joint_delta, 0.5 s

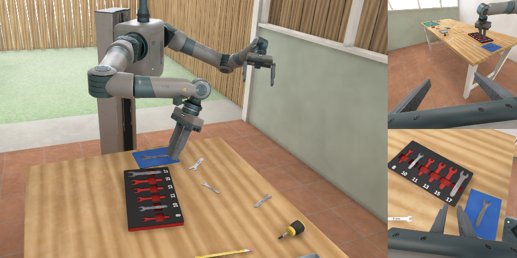R joints 79 78 -82 101 75 -110 -31, 447 -638 67, -26 -33 -90, -79 61 0, 27. L joints 58 28 -39 98 -90 73 -21, 663 12 188, 13 -83 -53, -97 -22 10, 128. Torso joints 617. Camera 820 -1690 692, -25 87 -42, 96 29 4

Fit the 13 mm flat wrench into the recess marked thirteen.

R494407473557428558373500 L500500500502499500502500
